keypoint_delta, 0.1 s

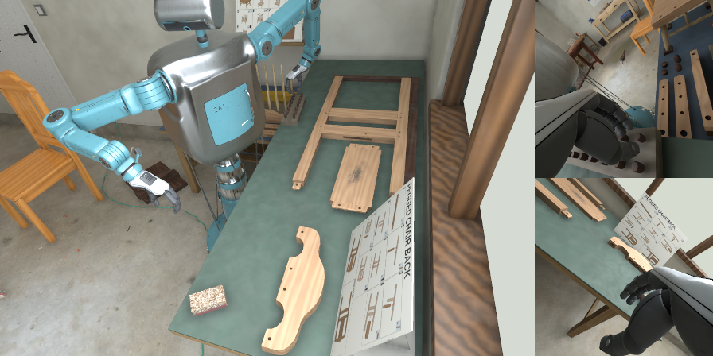R -418 729 759, 0 100 0, 92 0 -40, 64, tips 15 7 124, 21 86 125, 5 86 125. L 39 830 1644, 0 100 0, 93 0 37, 20, tips 15 -29 124, 24 -64 125, 6 -64 125. Base. Camera 896, -8 65 75, 99 13 0

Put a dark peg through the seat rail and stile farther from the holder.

R500500500496500502504500498t499500500i500500500m500501500 L499509503504500502495500499t500500500i500500500m500500500 B500500500
